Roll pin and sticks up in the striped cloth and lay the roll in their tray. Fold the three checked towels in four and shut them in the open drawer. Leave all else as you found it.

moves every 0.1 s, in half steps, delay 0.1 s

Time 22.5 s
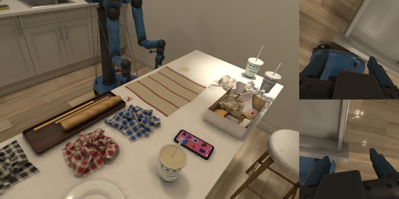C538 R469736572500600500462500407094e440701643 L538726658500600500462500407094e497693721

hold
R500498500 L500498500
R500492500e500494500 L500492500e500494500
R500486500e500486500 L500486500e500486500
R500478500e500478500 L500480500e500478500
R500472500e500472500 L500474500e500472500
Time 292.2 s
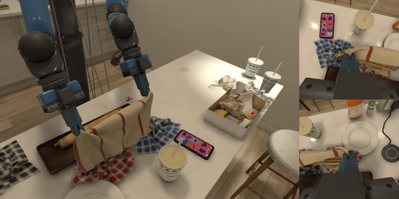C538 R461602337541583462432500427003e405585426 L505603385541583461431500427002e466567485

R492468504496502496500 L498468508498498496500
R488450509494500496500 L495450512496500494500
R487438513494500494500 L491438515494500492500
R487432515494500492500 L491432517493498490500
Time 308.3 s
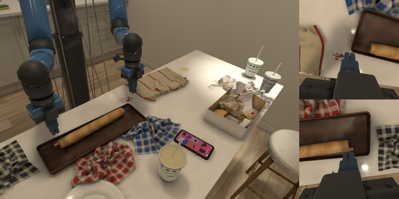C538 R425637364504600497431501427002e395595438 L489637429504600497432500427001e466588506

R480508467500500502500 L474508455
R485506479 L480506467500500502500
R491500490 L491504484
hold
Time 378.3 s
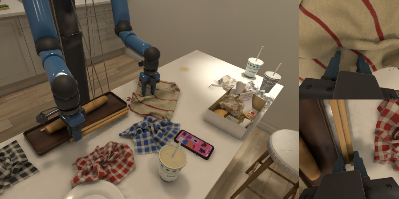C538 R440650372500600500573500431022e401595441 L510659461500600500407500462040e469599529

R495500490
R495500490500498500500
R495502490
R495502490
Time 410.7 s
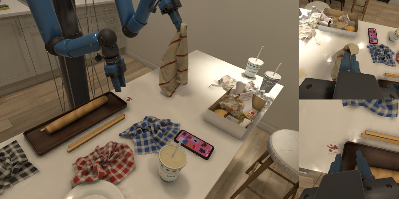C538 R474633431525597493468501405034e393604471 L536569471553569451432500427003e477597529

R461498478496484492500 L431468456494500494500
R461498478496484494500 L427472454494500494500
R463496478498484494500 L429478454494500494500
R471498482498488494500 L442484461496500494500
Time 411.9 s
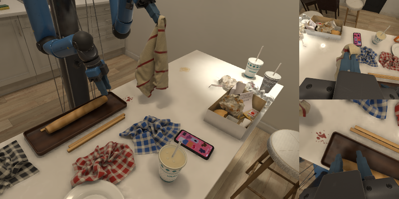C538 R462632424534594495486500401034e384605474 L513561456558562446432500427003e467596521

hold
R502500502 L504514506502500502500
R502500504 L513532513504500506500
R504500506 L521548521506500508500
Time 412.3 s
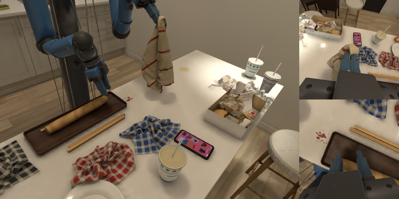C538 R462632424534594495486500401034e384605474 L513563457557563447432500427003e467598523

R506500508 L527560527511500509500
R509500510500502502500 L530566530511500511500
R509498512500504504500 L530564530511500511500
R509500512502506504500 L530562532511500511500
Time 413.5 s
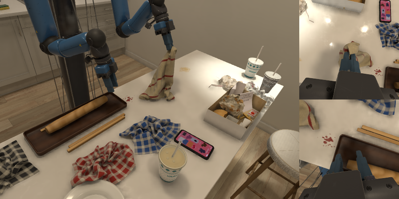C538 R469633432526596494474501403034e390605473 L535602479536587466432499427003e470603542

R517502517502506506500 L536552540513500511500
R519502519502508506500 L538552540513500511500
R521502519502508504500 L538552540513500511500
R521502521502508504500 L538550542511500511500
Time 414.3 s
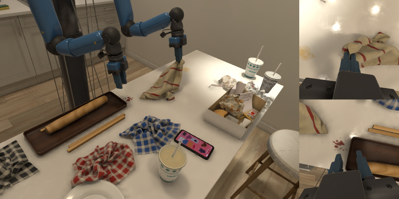C538 R478634441518598495463502407034e399603471 L552626497519596482432500427003e478601544

R525502525502508504500 L542550542509500510500
R527502527502506504500 L542548542510500507500
R528502529502506504500 L540544542510500507500
R528502529502508504500 L536540542508500508500
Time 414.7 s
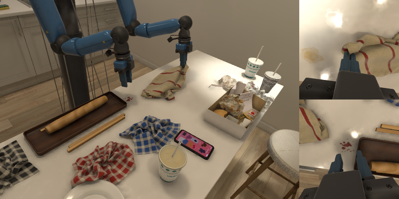C538 R483634445514599495459501409034e403602471 L560636505513598488432500427003e483599544

R530504528502508506500 L534538542508500508500
R532504528502506506500 L534534540508500508500
R532502530500506504500 L534532538506500506500
R534502530500508504500 L534528538504500504500
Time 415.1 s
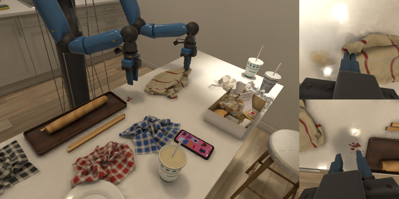C538 R490635452510599496454501411034e410600471 L568645514506600494432500427003e490596544

R532504532502508504500 L532526536504500504500
R525502527502506504500 L524520529
R519502519502504502500 L517512519502500502500
R511500509 L509504512
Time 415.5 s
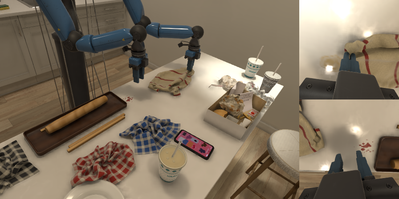C538 R497636459506600496449500414034e418597473 L575651522503600497432499427003e497593545

hold
hold
hold
R498500500
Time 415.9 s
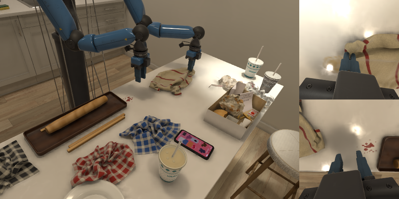C538 R498636459506600496448500414034e418597473 L576651523502600497432500427003e498593546

hold
hold
L498500498
L496500496 B500502500
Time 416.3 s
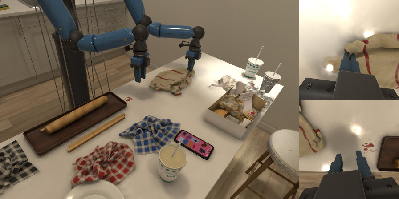C538 R498636460506600496448500414034e418597473 L576651523502600497432499427003e498593545

L494498492 B500505500
L491498490 B500507500
L489500489 B500509500
L485502487 B500511500
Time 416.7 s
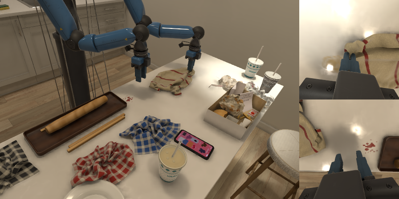C538 R499636461506600497448500414034e420597475 L576651523503600497432500427003e498594547

L483502483 B500513500
L481500479 B500514501
L479498479 B500514501
L479500479 B500514500
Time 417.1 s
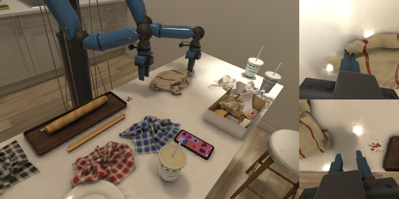C538 R503636465506600496448500414034e423597478 L576651523503600497432500427003e499595550

L479500477 B500515500
L479500479 B500515500
L481500479 B500515501
L483498481 B500514501
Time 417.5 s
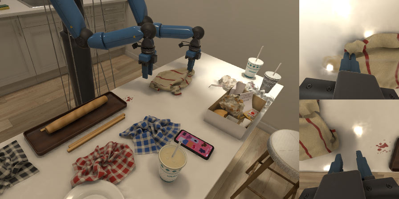C538 R508636470506600496448500414034e428597484 L576651523503600497432500427003e500596554

L485498483 B500512500
L485500485 B500510500
L485500487 B500508500
L489498491 B500506500
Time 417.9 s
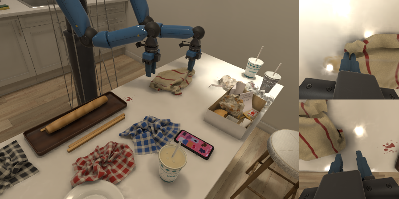C538 R512636475506600496449500414034e432597488 L576651524502600497432500426003e502597557

L494498492 B500504500
hold
hold
hold
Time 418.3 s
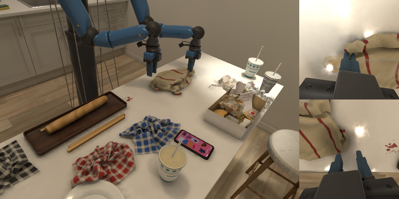C538 R513636475506600496449500414034e432597488 L576651523502600497432499427003e502597558

R518502497500500498500
R540506496498500496500
R562512493496500494500
R576516492496500492500
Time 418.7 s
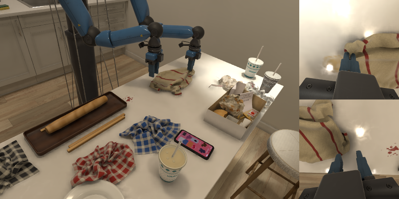C538 R519637475508600495449500414034e438594488 L576651523503600497432500427003e502597558

R578518490495500490500
R573520488493500490505
R565522486496500492500
R559524487498500492500
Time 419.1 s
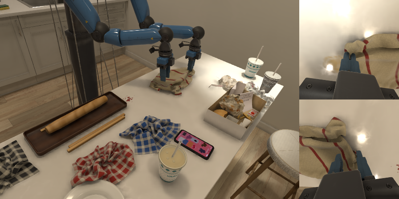C538 R535642472514599492449500414034e449587487 L576651523502600497432500427003e502597558

R553528487498500494500
R549530489498500496497
R538526490498500496500
R526520493498500496500
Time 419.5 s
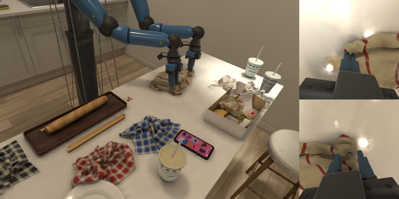C538 R547648470517598490449500414039e459578485 L576651523503600497432500427003e502597558

R512510495
hold
hold
hold
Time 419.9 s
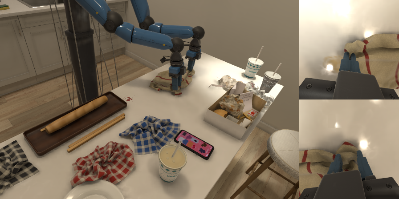C538 R549650469518598490449500414036e461576485 L576651523502600497432499427003e502597558

hold
hold
R500506500500500500506
R498510500
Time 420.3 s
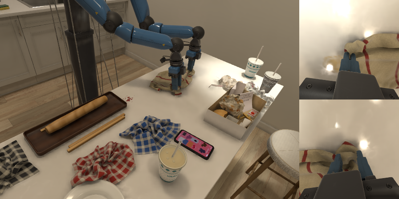C538 R549651469518598490449500414036e461576485 L576651523502600497432500427003e502597558

R496516502
R494520502
R494522502
R496522502
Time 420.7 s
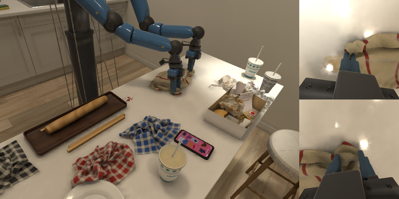C538 R548655469518598490449500414042e461576485 L576651523502600497432500427003e502597558

R496518502
R498512502
R498506500
hold
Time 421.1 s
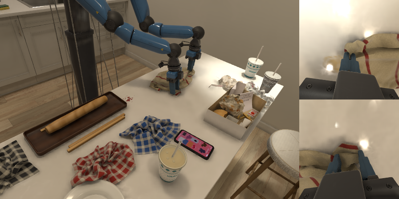C538 R548658470518598490449500414042e462575485 L576651523502600497432500427003e502597558

hold
hold
R498500500500500500497
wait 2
R500500500500500500497
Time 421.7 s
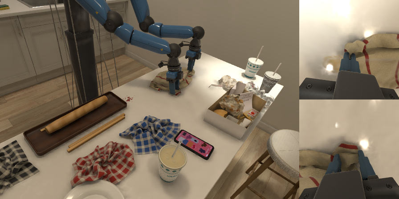C538 R547658470518598490449501414039e461575485 L576651523502600497432500427003e502597558

R500500500500500500497
hold
R500500500498500500497
hold
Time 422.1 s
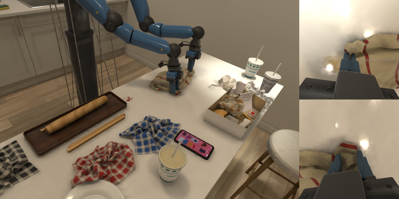C538 R547658470518598490449501414034e461575485 L576651523502600497432500427003e502597558

R500500500500500500497
hold
hold
hold
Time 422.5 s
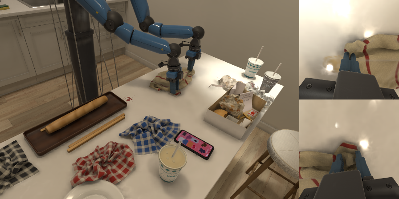C538 R547658470518598489449500414031e461575485 L576651523502600497432500427003e502597558

R500500500500500500497
hold
R498500500500500500497
hold
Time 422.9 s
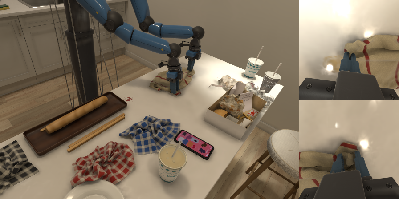C538 R547658470518598490449500414025e461575485 L576651523502600497432500427003e502597558

R500502500500500500497
hold
R500500500500500500497
hold
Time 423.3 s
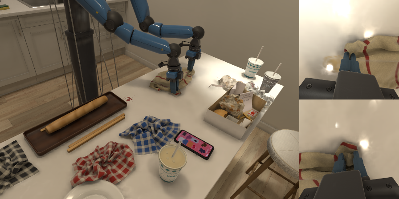C538 R547658470518598490449501414019e461575485 L576651523502600497432500427003e502597558

R500500500500500500497
hold
R500500500500500500497
hold
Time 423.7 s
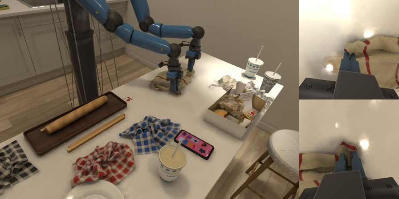C538 R547658470518598490448501414014e461575485 L576651523502600497432500427003e502597558

R498500500498500500497
hold
R500502500500500500500
hold
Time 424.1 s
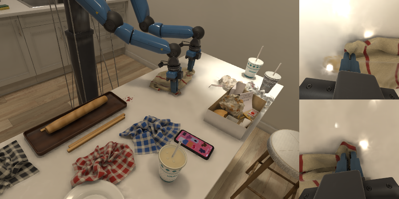C538 R547658470518598489448500414011e461575485 L576651523502600497432500427003e502597558

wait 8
R500500500500500500497
R500500500500500500507
hold
hold
R500500500500500500497
